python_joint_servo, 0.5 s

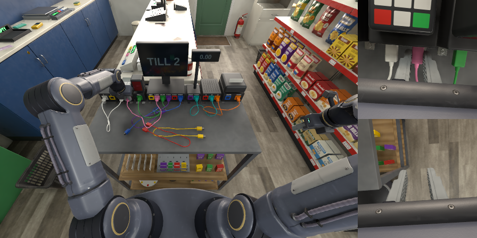R joints 14 9 -34 94 8 51 -54, 384 -525 1013, 34 0 -94, 0 -100 0, 31. L joints 7 46 -2 66 -20 47 0, 661 308 926, 34 0 -94, 0 -100 0, 17. Torso joints 499. Base. Head 0 52. Camera 43 -1 1506, 62 0 -78, 0 -100 0
right.servo_j([0.252, 0.153, -0.593, 1.644, 0.144, 0.882, -0.946])
right.gripper.move(0.031)
left.servo_j([0.119, 0.807, -0.032, 1.151, -0.355, 0.814, -0.003])
left.gripper.move(0.017)
torso.move(0.499)
base.move(0.000, 0.000, 0.000)
head.move(-0.002, 0.902)

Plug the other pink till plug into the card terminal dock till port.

right.servo_j([0.252, 0.152, -0.593, 1.644, 0.144, 0.883, -0.946])
left.servo_j([0.118, 0.794, -0.033, 1.169, -0.356, 0.805, -0.002])
left.gripper.move(0.027)
base.move(0.001, 0.000, -0.002)
head.move(-0.003, 0.899)
